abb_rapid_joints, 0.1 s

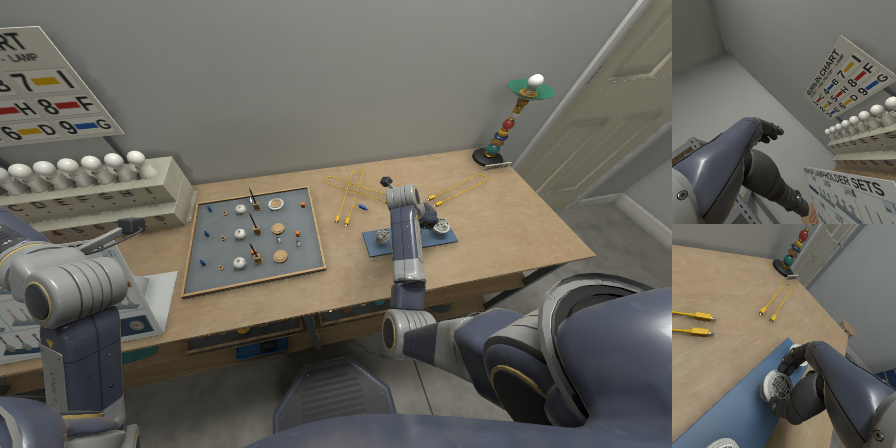R joints -13 24 26 81 -42 -82 58, 512 -352 73, 1 -1 -100, 30 -95 1, 40, tips 16 21 124, 24 74 125, 7 78 126, -10 40 63, -21 39 56. L joints 82 28 -72 134 -39 -82 34, 398 458 392, 34 71 -62, -45 -46 -77, 96, tips 15 12 123, 21 -106 124, 4 -106 125, -13 -107 122, -28 -104 102. Torso joints 608. Base. Head -11 53. Camera 105 -13 711, 58 -11 -80, -18 -98 0
T_ROB_R: MoveAbsJ [-13.2,23.6,26.3,81.0,-42.1,-81.7,58.4], vmax, fine, tool0;
T_ROB_R: g_MoveTo 40.2;
T_ROB_R: Set_thumb [16.0,21.2,123.8];
T_ROB_R: Set_index [23.7,74.4,125.1];
T_ROB_R: Set_middle [6.7,78.4,125.7];
T_ROB_R: Set_ring [-9.9,40.0,62.6];
T_ROB_R: Set_little [-20.7,39.4,56.3];
T_ROB_L: MoveAbsJ [81.6,28.0,-72.4,134.3,-39.2,-82.4,33.5], vmax, fine, tool0;
T_ROB_L: g_MoveTo 96.0;
T_ROB_L: Set_thumb [15.0,12.0,123.1];
T_ROB_L: Set_index [21.1,-105.7,124.2];
T_ROB_L: Set_middle [4.0,-106.2,125.3];
T_ROB_L: Set_ring [-12.5,-106.9,121.5];
T_ROB_L: Set_little [-28.1,-104.4,102.2];
Set_torso [608.4];
Set_base [0.0,0.0,0.0];
Set_head [-10.6,53.5];

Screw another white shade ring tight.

T_ROB_R: MoveAbsJ [-13.9,31.5,27.7,71.2,-51.4,-92.0,77.4], vmax, fine, tool0;
T_ROB_R: g_MoveTo 25.2;
T_ROB_R: Set_thumb [15.4,22.2,123.9];
T_ROB_R: Set_index [23.8,71.9,125.2];
T_ROB_R: Set_middle [6.2,73.9,124.7];
T_ROB_R: Set_ring [-9.9,40.1,59.8];
T_ROB_R: Set_little [-20.8,39.4,54.3];
T_ROB_L: MoveAbsJ [81.8,28.0,-72.5,134.5,-39.1,-82.4,33.4], vmax, fine, tool0;
Set_base [0.0,0.1,0.0];
Set_head [-10.7,53.5];
